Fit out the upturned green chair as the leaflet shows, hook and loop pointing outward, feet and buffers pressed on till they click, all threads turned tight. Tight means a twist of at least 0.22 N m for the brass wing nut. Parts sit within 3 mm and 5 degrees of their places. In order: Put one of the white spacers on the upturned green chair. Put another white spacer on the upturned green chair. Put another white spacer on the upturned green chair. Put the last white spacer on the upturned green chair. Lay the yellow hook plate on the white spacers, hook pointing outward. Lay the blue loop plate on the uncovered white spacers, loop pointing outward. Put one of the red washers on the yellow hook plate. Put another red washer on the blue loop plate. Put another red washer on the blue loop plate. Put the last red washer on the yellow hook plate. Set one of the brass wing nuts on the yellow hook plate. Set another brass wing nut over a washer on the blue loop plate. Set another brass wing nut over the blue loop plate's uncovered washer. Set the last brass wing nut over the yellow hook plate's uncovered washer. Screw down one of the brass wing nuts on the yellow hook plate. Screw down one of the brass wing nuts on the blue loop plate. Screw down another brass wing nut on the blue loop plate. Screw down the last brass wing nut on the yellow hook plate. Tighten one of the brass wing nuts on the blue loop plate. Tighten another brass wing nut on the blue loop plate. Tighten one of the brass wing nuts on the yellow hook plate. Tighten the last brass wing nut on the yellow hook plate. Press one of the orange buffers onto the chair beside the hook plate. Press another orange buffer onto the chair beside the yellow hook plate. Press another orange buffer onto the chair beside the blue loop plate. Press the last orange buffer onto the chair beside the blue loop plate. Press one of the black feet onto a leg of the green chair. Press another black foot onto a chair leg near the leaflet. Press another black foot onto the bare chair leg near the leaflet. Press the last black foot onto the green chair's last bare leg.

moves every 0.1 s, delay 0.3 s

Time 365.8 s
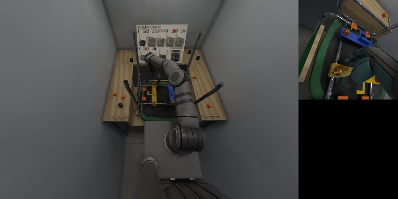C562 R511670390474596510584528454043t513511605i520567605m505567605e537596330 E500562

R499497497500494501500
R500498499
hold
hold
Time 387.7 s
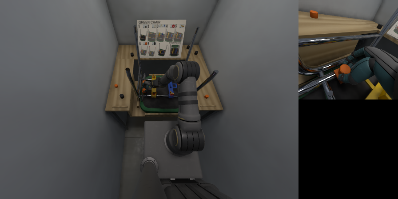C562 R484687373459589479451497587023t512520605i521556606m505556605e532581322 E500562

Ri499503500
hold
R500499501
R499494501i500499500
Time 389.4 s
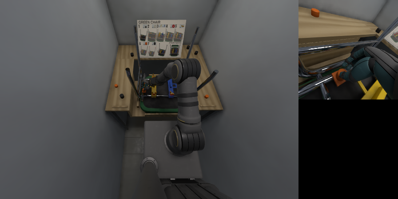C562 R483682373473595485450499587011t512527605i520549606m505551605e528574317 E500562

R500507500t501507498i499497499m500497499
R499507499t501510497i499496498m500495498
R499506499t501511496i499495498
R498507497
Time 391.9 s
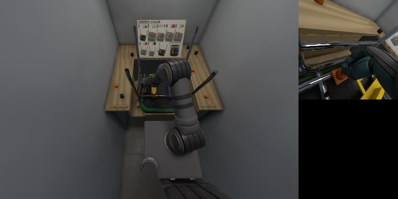C562 R483684373487599491450502586000t513536602i520548604m505546603e520573315 E500562

R536477512497497505500
R543477515495495507500
R535475518493491509500
R517474519491488511500
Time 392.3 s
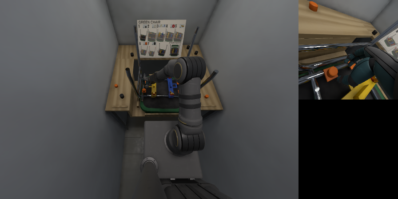C562 R488676375485598490449501586038t513515605i520565605m505565605e530569313 E500562

R486476516491486510500
R459478512492487509500
R438482507494488507500
R429484505496490507500
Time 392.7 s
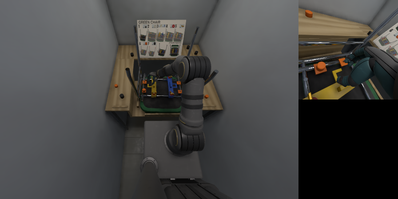C562 R498668380477596483442501582039t512514604i520565605m505565605e533569313 E500562

R425487503497491506500
R424489501497491506500
R424491499497492506500
R424493498498492506500
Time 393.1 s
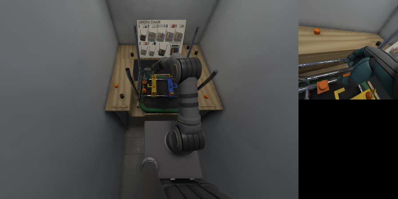C562 R483661383472592472431501573039t512514604i520565605m505565605e528573316 E500562

R424495496498492506500
R424499494498491506500
R429506493498492506500
R437513493497492506500
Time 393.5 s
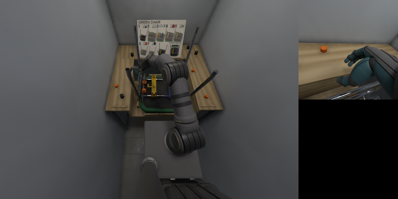C562 R459658383470589466425499566039t512514604i520565605m505565605e519580319 E500562

R453519494498494505500
R470522496498495504500
R484517498
hold
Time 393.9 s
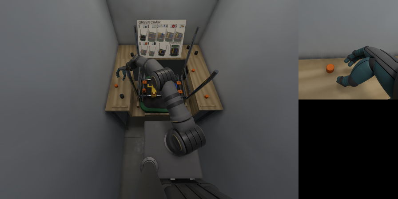C562 R437659381468586461419496559039t512514604i520565605m505565605e509593321 E500562

hold
hold
hold
hold
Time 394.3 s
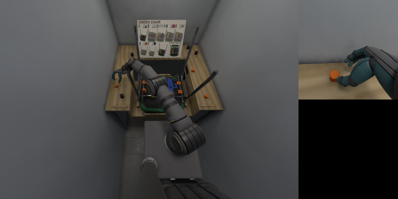C562 R429664379467584458417495555039t512514604i520565605m505565605e505604322 E500562

R499507496501500500500
R498513492502500500500
R496519489502500500500
R495520489
R495519491
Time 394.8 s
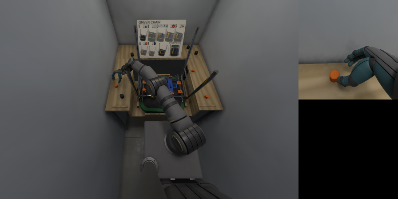C562 R429665379467585458417494555039t512514604i520565605m505565605e505605322 E500562

R496515493t500503500i500497500m500497500
R498510496t500506500i500495500m500495500
R499506498i500495500m500495500
R499503499t500505500i500495500m500495500
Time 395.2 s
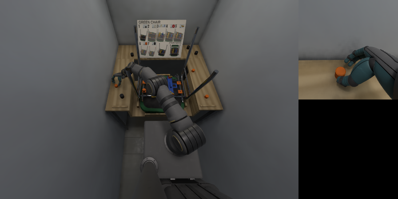C562 R427671376467585460417493555039t512514604i520565605m505565605e505603322 E500562

Rt500504500i500495500m500495500
R500501500t500504500i500495500m500495500
Rt500504500i500494500m500495500
Rt500499500i500499500m500495500
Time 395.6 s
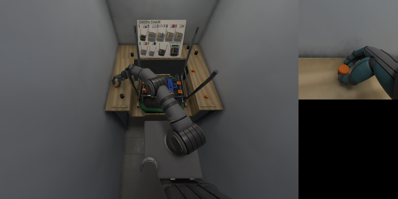C562 R426674375467585460417493555028t513519604i520560605m505560605e504604322 E500562

Rt500499500m500494500
Rt500503499i500497499m500499499
Rt500510498i499494499m500498499
Rt501515497i499493498m500497498
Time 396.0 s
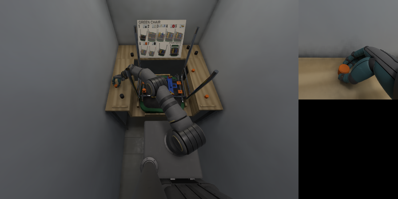C562 R426674374467585460417493555022t513521605i520556606m505555606e504605322 E500562

Rt501514497i499493498m500495498
R501498501t501514497i499492498
R505489503e499490497
R511478505500501500500e504479498
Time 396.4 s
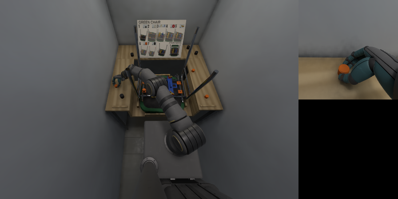C562 R426674374467585460417493555021t512521604i520556606m505554605e504605322 E500562

R525469510500502501500i499491498m500494498e513469500
R540466515500504501500t502514496
R555468519500505501500
R564473520499505501500
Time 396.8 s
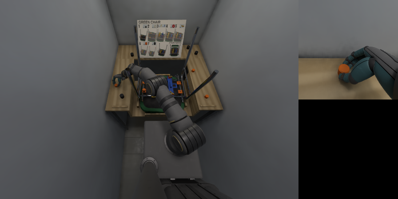C562 R427671375467585460417493555020t512522605i520556606m505554605e504602321 E500562

R570480521499505501500
R572486522499505501500
R573494521500505501500
R574501521500505501500
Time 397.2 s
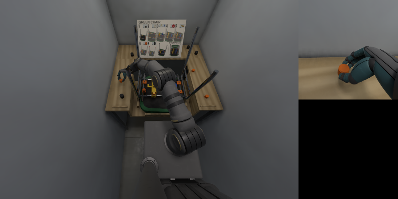C562 R442661380464585462420492559020t512522605i521555606m505553605e513590322 E500562

R573511519500505500500
R571519519500505500500
R565531519500506499500
R556540520499508499500e519528511
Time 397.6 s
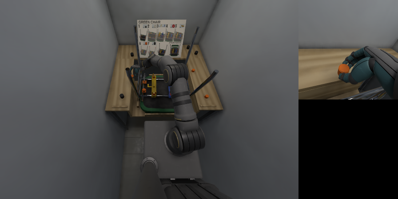C562 R464658387460584464423491564020t512522605i521555606m505553605e524585323 E500562

R531548521497511498500
R506550520495513498500t503514496i498491497
R491545515496511498500
R489537509497508498500
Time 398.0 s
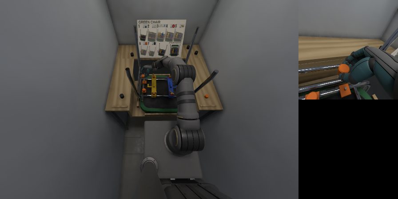C562 R485666393458584466428492568020t512522605i521555606m505553605e533590326 E500562

R493524505
hold
R499505501500501500500
hold
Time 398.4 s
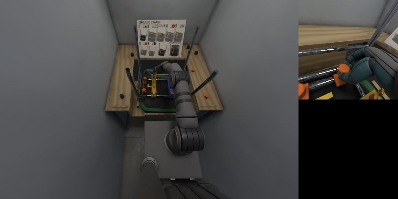C562 R486680398456584467436496577020t513522605i520555606m505553605e532602329 E500562

hold
hold
R499501500503501499500
R499502500504501498500
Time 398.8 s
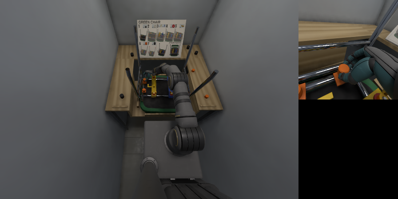C562 R485684398456584468437497578020t513522605i520555606m505553605e531605329 E500562

R499503500504500498500
R500504500
R500505500
R500505500
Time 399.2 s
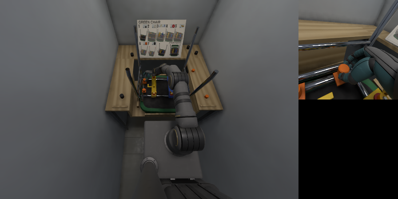C562 R485684398457585470438496578020t513522605i520555606m505553605e531604329 E500562

R500506500
R500506500
hold
hold
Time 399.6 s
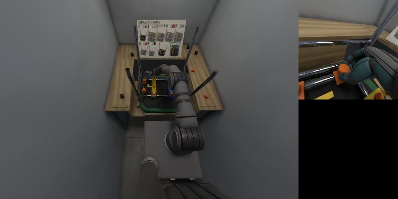C562 R485685398457586471437495578020t513522605i520555606m505553605e531604329 E500562

hold
hold
R500503501500500502500
R500505501499500504500t501511497i499493498m500496498
Rt500504499i500498499m500499499
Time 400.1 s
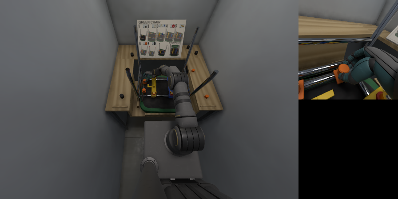C562 R485687398457586471437495578020t513522605i520555606m505553605e531605329 E500562

R500503500t500499500i500501500m500501500
R500501500t500499500i500501500m500502500
Rt500498500i500502500m500502500
Rt500498500i500503500m500503500
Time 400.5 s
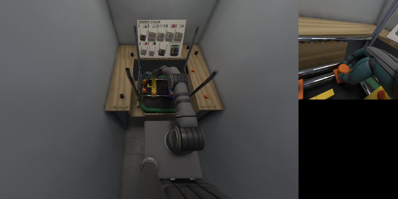C562 R485688398455584471438494578021t513521605i520556605m506553605e532607329 E500562

Rt500496500i500505500m500506500
Rt500498500i500503500
Rt500499500
Rt500501500
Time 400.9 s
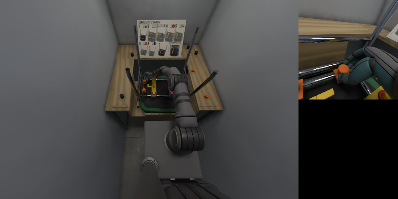C562 R485688398454584471438493578026t513519605i520559606m506556605e532608329 E500562

R500499500
R499494499
R498488499
R498485499
R498485499t500503500i499496500m500497500
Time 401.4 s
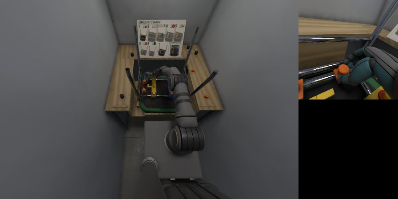C562 R485688398454584471438493578031t513518605i521561606m506561605e532607329 E500562

R498490499501500498500t500506500i499494500m500495500
R499494499503500496500i500494500m500495500
R498498499505500491500t500505500i500494500m500495500
R498499500507500487500t500504500i500494500m500495500
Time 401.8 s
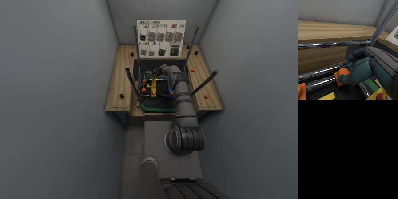C562 R485684398454584471438493578029t513518605i520560606m506560605e532604329 E500562

R498499500509500484500t500504500i500494500m500495500
R498499500510501482500t499505500i500494500m500495500
R498499499510501482500t499505500m500495500
R498500499510501482500t500502499i500498499m500499499
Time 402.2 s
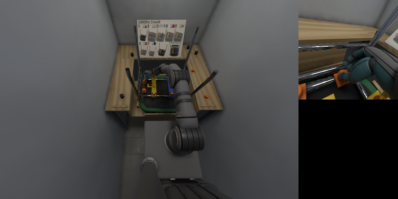C562 R484683397461588474437495578016t513525605i520553606m506554605e530599328 E500562

R499503500507500487500t501506498i499496499m500497499
R499505500t500502499i500499499m500499499
R500507500t500506498i499497499m500496499
R500507500t501509497i499496498m499495498
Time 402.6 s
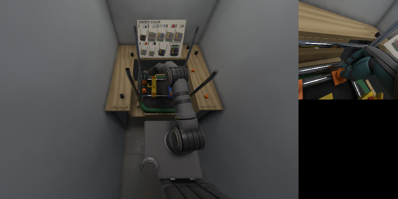C562 R484683398478596485437498578006t513530605i520547606m506549605e525591326 E500562

R500508500t501511496i499495498m499495498
R501510499t501508497
R501512498500500500500t500499501i500500501m500502502
R502515497t500497502i500502501m501504503
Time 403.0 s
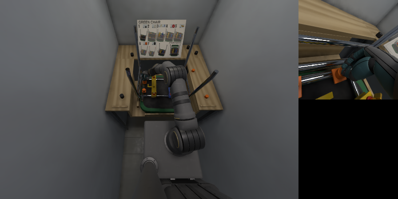C562 R484685398485598488437500578000t513535602i519544604m505545603e524591325 E500562

Rt501501500i500499500m500502502
R502513498t501507497i499496498m500499500
Rt501506498i499497499
hold
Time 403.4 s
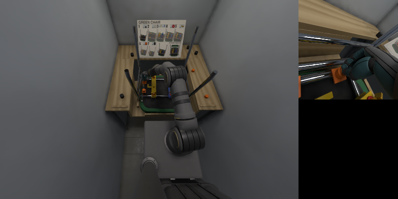C562 R484686398485598489437499578000t513537602i519544605m505543603e524592326 E500562

Rt501506498i499497499
hold
Rt501505498
R503515498
R503517498t501504498i500497499
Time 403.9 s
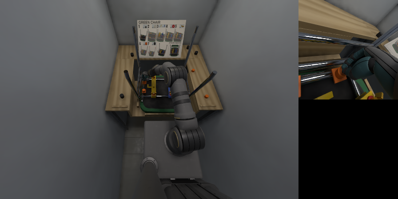C562 R484686398484598489437498578000t513538602i519544604m505543602e524592326 E500562

hold
Rt501505498
Rt500506498
Ri499497499
Rm500499501
hold
R502516498
R501509500
R500500502t500506498
R503490503499501499500t500499500i500503500m500505502
R510479504499502499500t499486502i502513501m501515503e497484494
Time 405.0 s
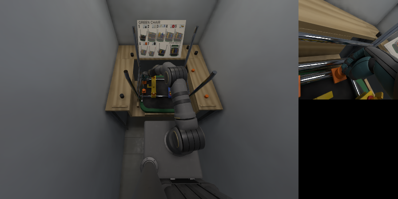C562 R484686398484598490437498578000t514537602i520544604m505543602e525592327 E500562

R524470506501504498500t499477502i501518501m501522503e503476491
R539466507502506498500t499478502i500518501m500518502e509472490
R554469508502508496500e516473490
R563473508503509496500t500494500e520475490
